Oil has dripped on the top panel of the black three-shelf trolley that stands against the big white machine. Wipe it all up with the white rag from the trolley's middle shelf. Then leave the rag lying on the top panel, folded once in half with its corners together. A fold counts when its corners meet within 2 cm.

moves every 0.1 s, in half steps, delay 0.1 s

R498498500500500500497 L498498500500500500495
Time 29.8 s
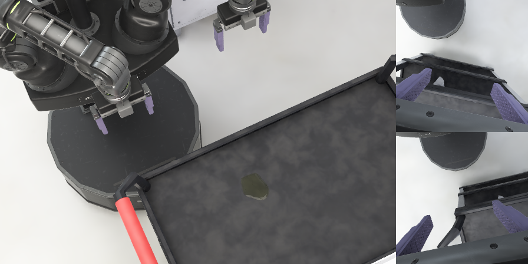C567 R439864414500600500591500542110e366789456 L510862469500600500590500543110e443789520

R502496496500508496500 L498516504500486500500
R509494487501518492493 L499542508500466500490
R513490481503524490500 L497556508498454500500
R514490479503526488497 L497558508498450498494
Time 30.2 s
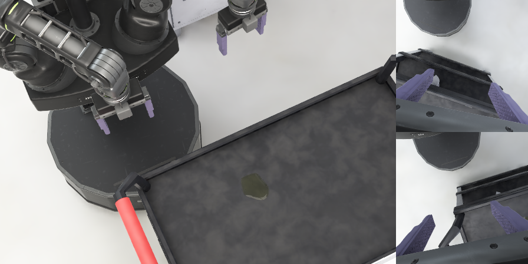C567 R440864412504600501594496534103e365789456 L510868469500600500582500558100e442789518

R514490479505528488500 L499558510498450498500e486500477
R512488479505528488496 L501560508498450500495e494500474
R514490479505526488500 L504560504498450500500e504500476
R514490479505526488497 L506558502496450500495e512498477
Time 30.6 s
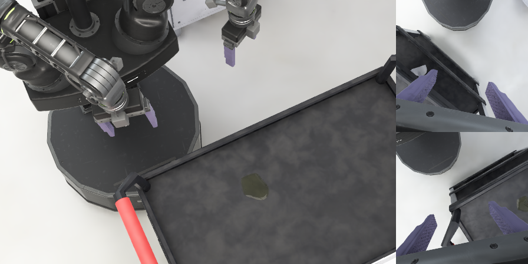C567 R444861407514599502598486513096e366790455 L510882471500600499553501585090e441789514

R515488481505526490500 L512558499496450500500e522496476
R515488481507526489496 L518558495496450500495
R514490479507526489500 L523560490496450500500
R512490479507526487497 L529560488496450500495
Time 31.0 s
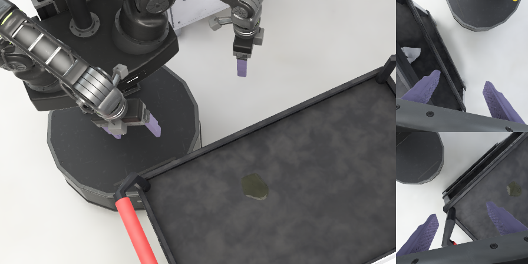C567 R447859402522597504597478491089e366790454 L514896470500600496516504599080e446788508

R513488481509526487500 L533558483496450500500
R515488481511526489496 L537558479494450500496
R516488479511526487500 L534562477492452501500e578512496
R516488477513528485500 L530564476488452501500e581516510
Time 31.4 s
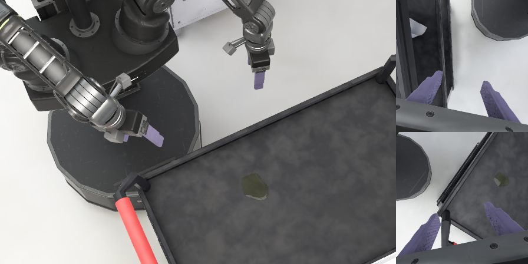C567 R451857397532595505591471470082e367790452 L521910466500600493477506597071e462789505

R509488481509522487500 L521544480490464499500e566516529
R504494494 Le537510533
L500500498498498498500e518506529
R498498502500500500500 Le514504523
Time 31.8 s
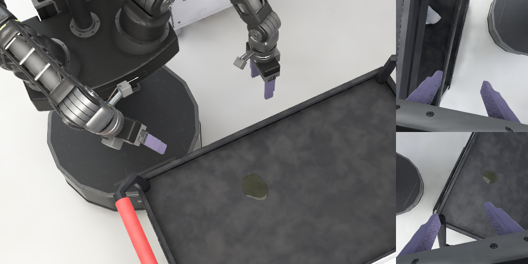C567 R453855394539592506584467457082e367791451 L525918463502599489457511590071e476792510

R500498500502502498495 L500502498498498500497e518506523
R507492489509512491500 L505526492492482501500e554526552
R514486479517526483490 L508554479482464501500e586550572
R522484474520532476500 L506568469474458504500
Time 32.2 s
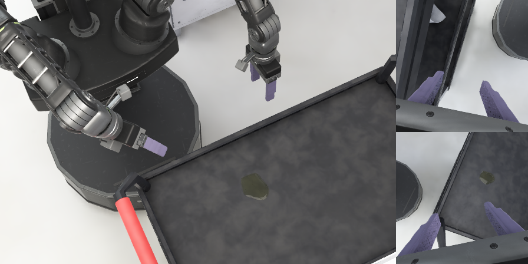C567 R454854392544590508579465450078e368791450 L526922461502599484448515584068e484795518

R522482470524534474494 L498570468472458504500
R520480468528532474500 L490568471470460506500
R520480470528530472495 L486564471468464506500
R518482475526526474500 L484558475470470506497
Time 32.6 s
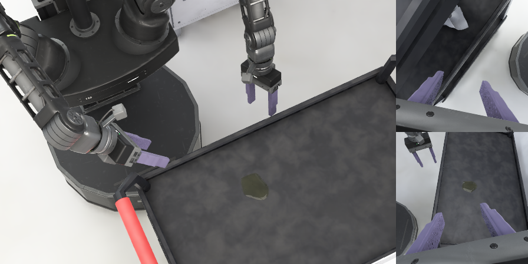C567 R460850385562577511556465425063e367792447 L525938454505594465424526560068e500806526

R514484479524522478500 L480548479473474508500
R514484479523518480495 L483544481473476508500
R516482477526520478500 L482554479469474508500
R518480477530520476496 L480564475465470513500
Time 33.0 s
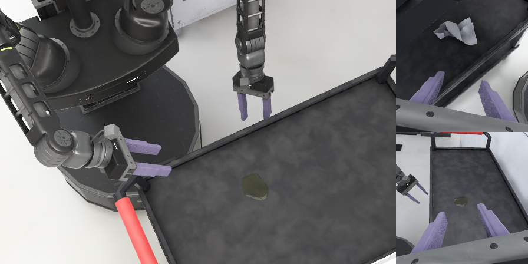C567 R464847380576563513537473411057e368793443 L521950449507584446412531537065e508813518

R518480475532518475500 L478566476463470517500
R516480475534518475496 L478564476461472517500
R514482477532516477500 L480556477463476515500e547628533
R510486479525512482500 L483546481471482514500e526610530
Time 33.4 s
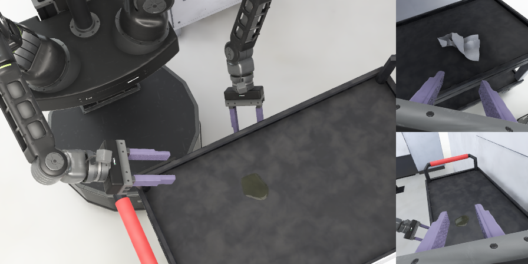C567 R468843374588545514520492402049e369795438 L516966443511567427404525508065e523838521

R503490490513506489500 L491524489485490509500e510564521
L498504498494496502500e502518506
hold
hold
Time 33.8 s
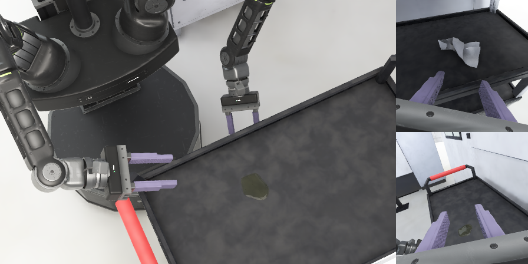C567 R469841372592538515516500401049e370796436 L515970441513560421402520500065e527853524

hold
hold
hold
R496498502
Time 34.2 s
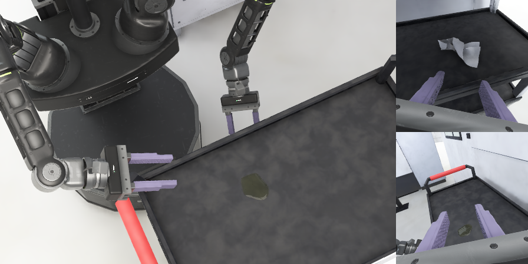C567 R470842372592538515516500401049e370796436 L515970441513560421402520500065e527853524

hold
L498498502
R498498502
L498498500500500500504
